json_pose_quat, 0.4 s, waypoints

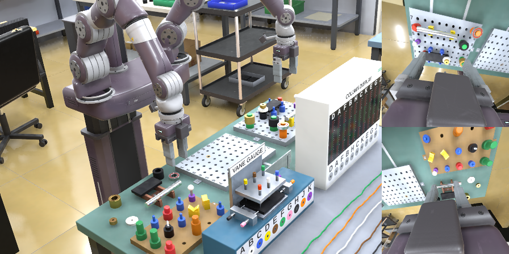R 449 -219 196, -1 1 -100, 0 -100 -1, 41. L 404 423 216, 0 0 -100, 0 -100 0, 94. Base. Camera 1320 -1019 892, -63 63 -46, 74 67 -10
{"right": {"position": [0.449, -0.219, 0.196], "rotation": [0.004, -1.000, 0.000, 0.006], "gripper": 0.041}, "left": {"position": [0.404, 0.423, 0.216], "rotation": [0.001, 1.000, 0.000, -0.001], "gripper": 0.094}, "base": [0.000, 0.000, 0.000]}

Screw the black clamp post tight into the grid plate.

{"right": {"position": [0.502, -0.328, 0.117], "rotation": [-0.001, -1.000, 0.000, 0.003]}, "left": {"position": [0.403, 0.423, 0.216], "rotation": [0.000, 1.000, 0.000, 0.000]}}
